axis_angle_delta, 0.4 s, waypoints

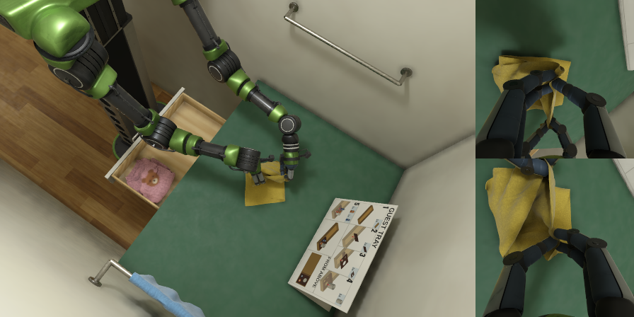R 669 -83 896, 47 -7 -88, 58 -72 37, 0, tips 0 -5 141, 12 7 144, -12 7 144. L 756 -14 898, 23 -30 -92, 58 -72 38, 0, tips 0 4 141, 12 -7 145, -12 -7 144. Base. Camera 685 -501 2170, -10 33 -94, 85 51 9

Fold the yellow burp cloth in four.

right position: 1.4 -2.7 -2.6; rotation: 0.55 -0.74 0.38 3.1; thumb: 0.0 1.4 -0.8; index: 0.0 -1.3 -0.6; middle: 0.0 -1.3 -0.6
left position: 1.5 -2.7 -2.7; rotation: -0.04 -0.95 0.31 4.3; thumb: 0.0 -1.4 -0.7; index: 0.0 1.4 -0.6; middle: 0.0 1.3 -0.6
base: 0.0 0.0 0.0
